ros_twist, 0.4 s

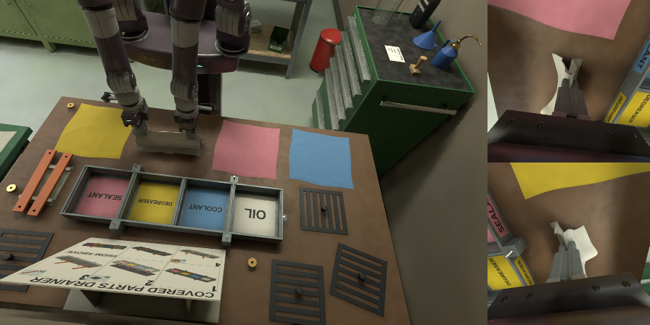R 381 -92 91, 1 1 -100, -100 0 -1, 3. L 376 83 91, 1 -1 -100, 100 1 1, 2. Base. Camera 916 264 812, -53 2 -85, -9 99 8

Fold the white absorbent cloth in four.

right_twist: {linear: {x: -0.020, y: 0.000, z: 0.078}, angular: {x: 0.00, y: 0.00, z: 0.00}}
right_gripper: {position: 0.004}
left_twist: {linear: {x: -0.018, y: -0.002, z: 0.078}, angular: {x: 0.00, y: 0.00, z: 0.00}}
left_gripper: {position: 0.000}
cmd_vel: {linear: {x: 0.000, y: 0.000}, angular: {z: 0.000}}
